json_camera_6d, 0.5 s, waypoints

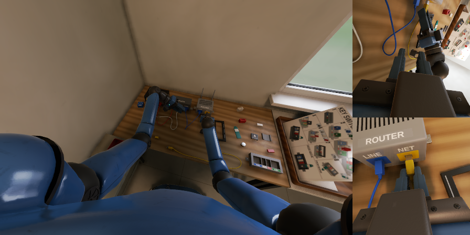R 241 -5 936, 21 -22 95, 96 22 -16, 14. L 39 -52 824, 76 47 45, 63 -38 -68, 25. Base. Camera 789, 0 -59 -81
{"right": {"position": [0.241, -0.005, 0.936], "rotation": [0.175, -0.951, -0.255, 0.961, 0.221, -0.164], "gripper": 0.014}, "left": {"position": [0.039, -0.052, 0.824], "rotation": [0.146, -0.800, 0.582, 0.633, -0.377, -0.676], "gripper": 0.025}, "base": [0.000, 0.000, 0.000]}

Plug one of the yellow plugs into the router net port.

{"right": {"position": [0.242, -0.010, 0.940], "rotation": [0.175, -0.951, -0.254, 0.961, 0.221, -0.164], "gripper": 0.000}, "left": {"position": [0.039, -0.052, 0.824], "rotation": [0.134, -0.801, 0.583, 0.636, -0.381, -0.671], "gripper": 0.025}, "base": [0.000, 0.000, 0.000]}
